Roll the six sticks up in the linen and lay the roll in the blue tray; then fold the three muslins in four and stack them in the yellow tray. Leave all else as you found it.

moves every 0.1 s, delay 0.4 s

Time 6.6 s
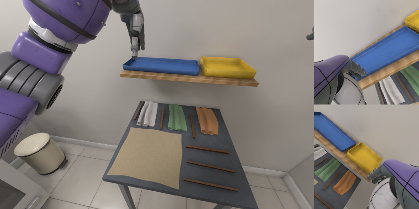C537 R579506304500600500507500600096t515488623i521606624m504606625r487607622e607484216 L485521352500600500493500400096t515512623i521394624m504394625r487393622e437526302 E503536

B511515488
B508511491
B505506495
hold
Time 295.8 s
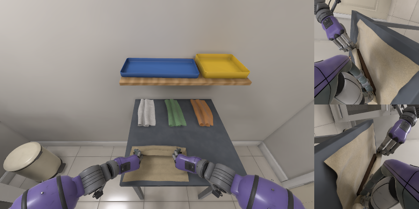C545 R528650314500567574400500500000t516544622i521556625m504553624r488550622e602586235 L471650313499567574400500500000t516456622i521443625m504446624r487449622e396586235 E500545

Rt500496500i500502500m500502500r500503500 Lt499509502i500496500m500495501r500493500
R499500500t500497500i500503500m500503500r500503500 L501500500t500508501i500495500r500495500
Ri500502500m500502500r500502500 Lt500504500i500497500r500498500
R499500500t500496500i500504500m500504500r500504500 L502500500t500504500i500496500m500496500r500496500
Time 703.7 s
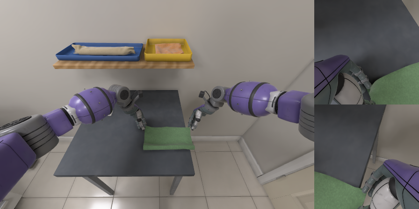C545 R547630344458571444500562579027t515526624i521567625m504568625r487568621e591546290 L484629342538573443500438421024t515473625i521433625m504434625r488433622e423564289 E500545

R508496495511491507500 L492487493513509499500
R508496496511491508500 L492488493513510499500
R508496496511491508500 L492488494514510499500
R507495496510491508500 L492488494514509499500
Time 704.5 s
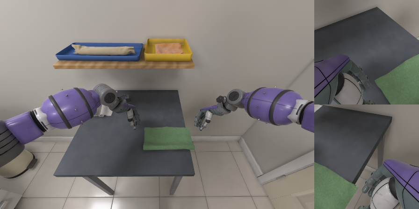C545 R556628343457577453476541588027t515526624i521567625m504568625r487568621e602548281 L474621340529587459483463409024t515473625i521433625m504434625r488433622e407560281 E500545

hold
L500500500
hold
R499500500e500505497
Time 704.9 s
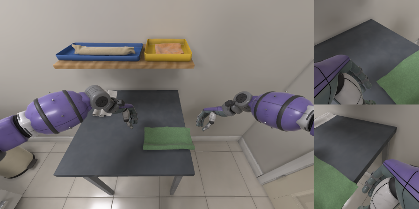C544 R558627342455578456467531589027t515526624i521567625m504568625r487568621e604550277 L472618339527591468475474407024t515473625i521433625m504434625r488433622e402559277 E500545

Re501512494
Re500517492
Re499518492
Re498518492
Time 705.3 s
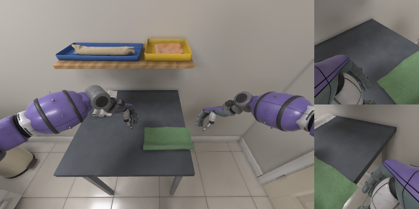C545 R558627342455578456467531589027t515526624i521567625m504568625r487568621e604550277 L472618339527591468476474407024t515473625i521433625m504434625r488433622e402559277 E500545

Re497518493
Re496518493
Re494519493
Re492520494
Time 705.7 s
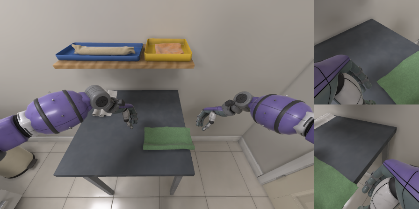C545 R558627342455578456467531589027t515526624i521567625m504568625r487568621e604556274 L472618339527591468476474407024t515473625i521433625m504434625r488433622e402559277 E500545

Re491519494
Re490520495
Re489520495
Re487520496
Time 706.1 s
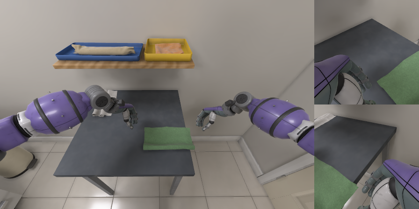C545 R558627342455578456467531589027t515526624i521567625m504568625r487568621e603563271 L472618339527591468476474407024t515473625i521433625m504434625r488433622e402559277 E500545

Re484519497
Re482519498
R500500500e481518499
Re484514500
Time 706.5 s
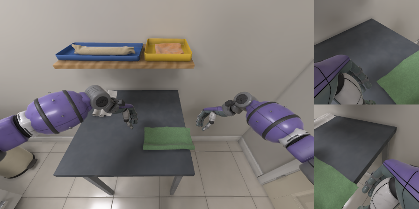C545 R558627342455578456467531589027t515526624i521567625m504568625r487568621e599572269 L472618339527591468476474407024t515473625i521433625m504434625r488433622e402559277 E500545

hold
hold
hold
R500500500
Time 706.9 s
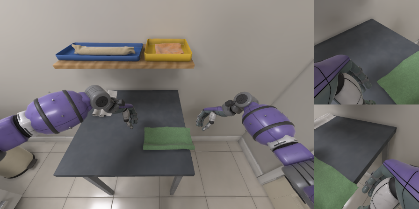C545 R558627342455578456467531589027t515526624i521567625m504568625r487568621e592580268 L472618339527591468476474407024t515473625i521433625m504434625r488433622e402559277 E500545

R500500498 L499500498 B502500500
R499500495 L499500496 B504499500
R498500493 L498501493 B507498500
R498501491 L498501491 B509497501
R498500489 L498500489 B511497501
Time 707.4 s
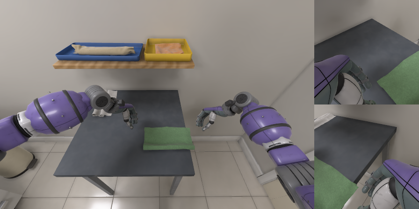C545 R558627342455578456467531589027t515526624i521567625m504568625r487568621e589581268 L472618339527591468476474407024t515473625i521433625m504434625r488433622e402559277 E500545

R497500487 L498500488 B513497501
R497500486 L497500486 B514497500
R497501485 L497500485 B515496500
R497500484 L496500484 B516496500
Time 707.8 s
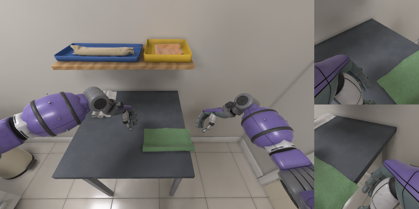C544 R557627340455578456467531589027t515526624i521567625m504568625r487568621e591582266 L472618337527591468476474407024t515473625i521433625m504434625r488433622e400559275 E500545

R496500484 L497500485500501500500 B515496501
R496500486 L497501486 B514497501
R497500487 L497500487 B513497501
R498500488 L497500488 B511497500
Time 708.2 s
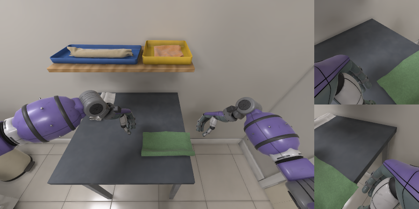C545 R555624331455578457468531589027t515526624i521567625m504568625r487568621e592582257 L469616329526591468475474407024t515473625i521433625m504434625r488433622e395556270 E500545

R498500491 L498500491 B509497500
R499500493 L498500493 B507498500
R499500495 L499499495 B505499500
hold
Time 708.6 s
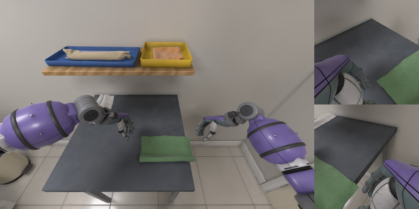C545 R555628327455578456467531589027t515526624i521567625m504568625r487568621e596587254 L469619324527591468476474406024t515473625i521433625m504434625r488433622e394560266 E500545

hold
L500500500
hold
hold
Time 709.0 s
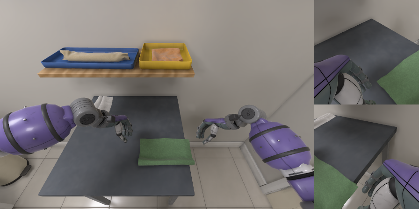C545 R553627323455578457467531589027t515526624i521567625m504568625r487568621e596587249 L468618320526591468475474407024t515473625i521433625m504434625r488433622e391558265 E500545

R500501499503499501500 L503501498501503500500
R500502498507497502500 L506501496503507500500t500503500i500498500m500497500r500497500
R501503496511495504500 L510502493504512500500
R500503495514493505500 L513503491505515500500i500498500
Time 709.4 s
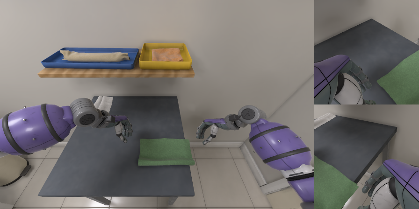C545 R553627322455578457467531589027t515526624i521567625m504568625r487568621e596587249 L468618320526591467475474407024t515473625i521433625m504434625r488433622e391558264 E500545

R500504494515493505500 L515504490506517500500t500502500i500497500m500498500r500498500
R500504495515493505500 L514503491506517500500t500502500m500498500r500498500
R500505495515493505500 L513503490506516500500t500503500i500497500m500497500r500497500
R500505495515493505500t500499500i500502500m500501500r500502500 L514503490506516500500
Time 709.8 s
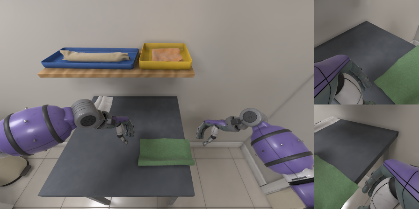C545 R553628322454580462463522590027t515526624i521567625m504568625r487568621e596588246 L470619318523592468466477409028t515475625i521432625m504431625r487431622e392559265 E500545

R501505494515493506500 L514503490506517500500t500504500i500497500m500497500r500497500
R501504495515493506500 L514503491506516500500t500502500
R500505495515493505500 L514503490506516500500t500504500i500496500m500496500r500496500
R500505495514493505500 L514504490505516500500t500502500i500498500m500498500r500498500
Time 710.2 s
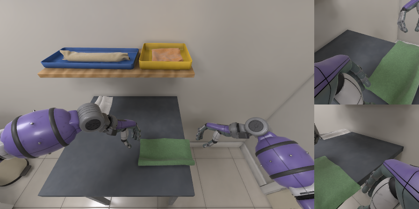C545 R553630320452584475453499588027t515526624i521567625m504568625r487568621e596590238 L475620315516595472445485418034t515477625i521429625m504429625r487428622e393560266 E500545

R500505495514493505500 L513503490506517500500t500504500i500496500m500497500r500496500
R501505495515493505500 L513503491506517500500t500502500i500498500r500498500
R501505494516492505500 L514503490506517500500t500504500i500496500m500496500r500496500e506500508
R501505495515493505500 L514503490506516500500t500502500i500498500m500498500r500499500
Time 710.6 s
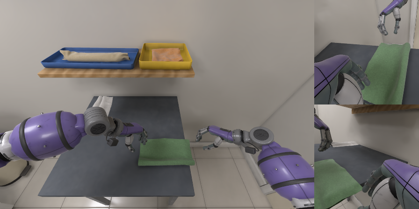C545 R553632318447584489445476580029t515525624i521569625m504569625r487569621e594593233 L481622310509597477427491432040t515481625i521425625m504425626r487425622e395562267 E500545

R500506495515493505500 L513503490506516500500t500504500i500496500m500496500r500496500
R500505495515493505500t500497500i500503500m500503500r500502500 L514503490505516500500t500502500i500498500m500498500r500498500
R500505495515492505500m500504500r500503500 L514504490505516500500t500504500i500496500m500496500r500496500
R501505496515492505500t500497500i500503500 L513504490506516500500i500498500m500498500r500498500
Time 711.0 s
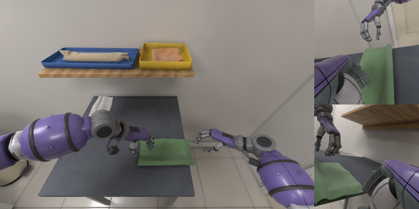C545 R554634317441581501440456566029t515525624i521569625m504569625r487570621e590596231 L487623307504599484412496452047t515484625i521422625m504422626r487421622e398563270 E500545

R501506496515493505500 L513504490506516500500t501505500i500496500m500496500r500496500
R501506495515493505500 L512504490505515500500
R500506495514493505500 L509506493504511500500
R501506496515492505500 L505510496502507500500t500501500
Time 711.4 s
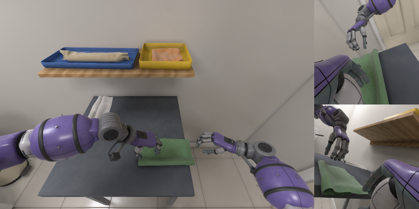C545 R553635315436576511438440551032t515523624i521570625m504570625r487571621e586598232 L492624303502600491404499471054t514487625i521419625m504419626r487418622e401564273 E500545

R501506496515492505500 L502513498501503500500
R501506496514493505500 L501513500
R500505497511494504500 L500511500
R500503497509495502500 L500509500
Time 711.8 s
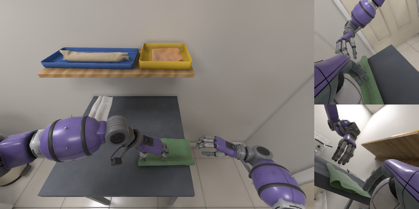C545 R553637313428566521439425527036t515521624i521572625m504573625r487572621e583599236 L497626299501600499400500494063t515492625i521414625m504414626r487414622e404565275 E500545

L500506500
R500501499501499500500 L500505500
L500504500
L500504500
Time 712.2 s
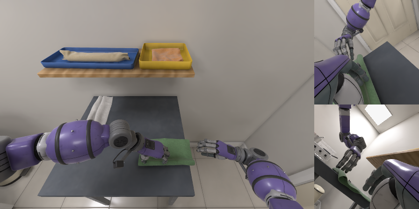C545 R554639312421556526444418505036t515521624i521572625m504573625r487572621e581597244 L498632299500600500400500497063t515493625i521414625m504414626r487414622e406568275 E500545

L500503500
L500503500
hold
hold
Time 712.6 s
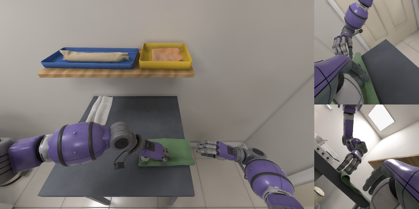C545 R553640311420554526444417500036t515521624i521572625m504573625r487572621e581597246 L498634299501600500400501497063t515493625i521414625m504414626r487414622e406569274 E500545

hold
hold
L501500499
L502501500
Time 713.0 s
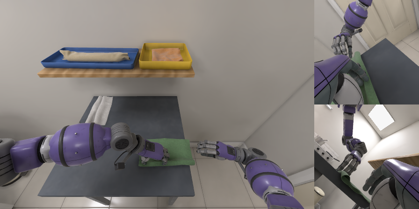C545 R553640311420554526444417500036t515521624i521572625m504573625r487572621e581597246 L498635299501600500400501497063t515493625i521414625m504414625r487414622e407569274 E500545

L503501500m500499500
R496500500 L503501500
R491499500 L503501500
R484499500 L502501500
R480499500 L502501500
R479499500
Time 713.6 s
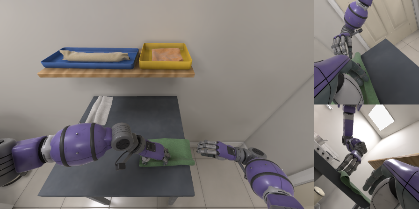C545 R553640311420554526444417500036t515521624i521572625m504573625r487572621e581597246 L499635299501600500400501497063t515493625i521414625m504415625r487414622e407569274 E500545

R481499500 Lm500498500
R483499500 Lt500499499
R485499499
R487498500
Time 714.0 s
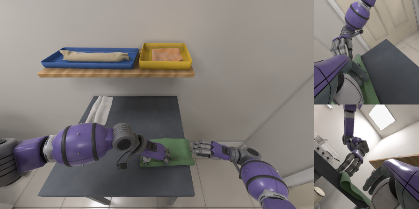C545 R547639311420554526444417500036t515521624i521572625m504573625r487572621e579599243 L500635299501600500400501497064t515493625i521414625m504415625r487414622e408570275 E500545

R487499500t500501500i500498500m500498500r500499500
R491499500t501505500i500497500m500499500
R495498500t500503500i500498500m500498500r500498500 Lt500500501
R499497500t500503500i500498500r500494500
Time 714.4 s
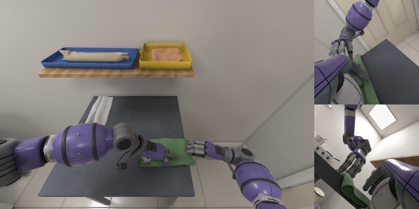C545 R540639311420554526444417500036t515521624i521572625m504573625r487572621e575601240 L500635299501600500400501497063t515492624i521414625m504414625r487414622e408570275 E500545

R501497500t501509498i500494499m500496499r500493500
R503497500t500503500i500496500m500496500r500497500
Rt500504500i500498500m500499500r500497500 Lt500501500m500500501
R502498500t499498501m500499501r500499500
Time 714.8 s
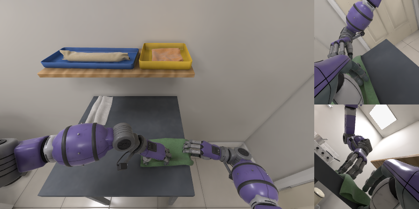C545 R536638311420554526444417500031t515525624i521570625m504571625r487571621e574602239 L500635299501600500400501497063t515492624i521414625m504414625r487414622e408570275 E500545

R501498500t500503500i500496500m500496500r500497500
R502498500
Rt500504500i500495500m500495500r500496500
R501499500t500503500i500496500m500495500
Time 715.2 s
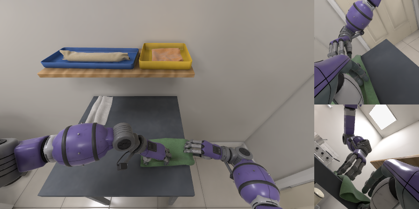C545 R537637311420554526444417500022t515530624i521566625m504568625r487565621e574602239 L500635299501600500400501497063t515492625i521414625m504414625r487414622e408570275 E500545

Rt500503499m500499499r500495500 Lm500499500
R501500501t501512496i500493497m500497498r500495500
Rt502520493i500489496m500495498
R502501500t502518493i499490496
